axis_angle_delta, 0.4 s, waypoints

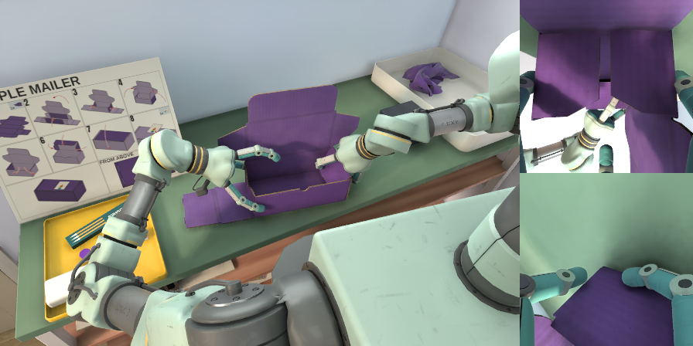R 502 -119 33, 51 18 -84, -76 55 -35, 43, tips 0 -31 141, 24 14 141, -27 14 142. L 471 86 83, -2 -86 -50, 87 23 -43, 128, tips 0 77 146, 67 -40 145, -52 -30 147. Base. Camera -54 230 665, 67 -18 -73, -26 -97 0

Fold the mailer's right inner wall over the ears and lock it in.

right position: 0.1 -0.2 -0.6; rotation: -0.97 -0.01 -0.22 8.0; gripper: 3.9; thumb: 0.0 0.1 -0.3; index: -0.1 -0.1 -0.2; middle: 0.4 0.0 -0.2
left position: 0.0 0.0 0.0; rotation: 0.60 0.78 -0.16 0.2; gripper: 11.3; thumb: 0.0 -0.4 0.1; index: -0.4 0.4 0.2; middle: 0.0 0.0 0.0
base: 0.0 0.0 0.0
